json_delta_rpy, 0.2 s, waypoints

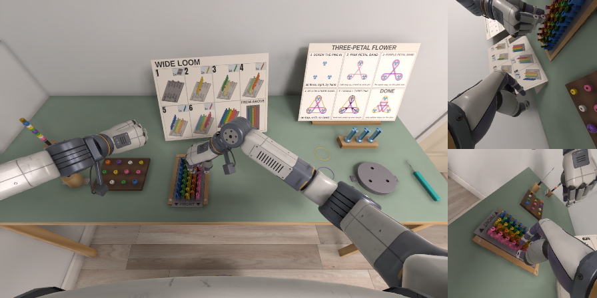R 475 83 42, 1 6 -100, -1 100 6, 3, tips 15 34 124, 16 60 126, 7 44 66, -10 40 59, -21 39 56. L 547 284 143, 74 26 -61, -34 94 0, 5, tips 15 -33 124, 15 -61 125, 7 -44 75, -10 -40 65, -21 -39 60. Base. Head 0 53. Camera 124 0 633, 61 0 -80, 0 -100 0

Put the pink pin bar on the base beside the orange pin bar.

{"right": {"position": {"x": 0.0, "y": -0.1, "z": 11.0}, "rotation": {"roll": 0.0, "pitch": -0.5, "yaw": 0.0}, "thumb": {"thumb_x": 0.1, "thumb_y": 0.6, "thumb_z": 0.1}, "index": {"index_x": 0.6, "index_y": -0.2, "index_z": -0.5}, "middle": {"middle_x": -0.3, "middle_y": 0.0, "middle_z": 0.8}, "ring": {"ring_x": -0.2, "ring_y": 0.2, "ring_z": 0.6}, "little": {"little_x": -0.1, "little_y": -0.1, "little_z": -0.2}}, "left": {"position": {"x": -0.1, "y": -0.4, "z": -0.6}, "rotation": {"roll": 0.0, "pitch": 0.1, "yaw": -0.8}, "thumb": {"thumb_x": 0.1, "thumb_y": 1.0, "thumb_z": -0.2}, "index": {"index_x": -0.2, "index_y": -0.1, "index_z": 0.0}, "ring": {"ring_x": -0.1, "ring_y": -0.2, "ring_z": -0.6}, "little": {"little_x": 0.3, "little_y": 0.0, "little_z": -0.1}}, "base": {"forward": 0.0, "left": 0.5, "turn_left": 0.0}, "head": {"pan": -0.5, "tilt": -0.1}}
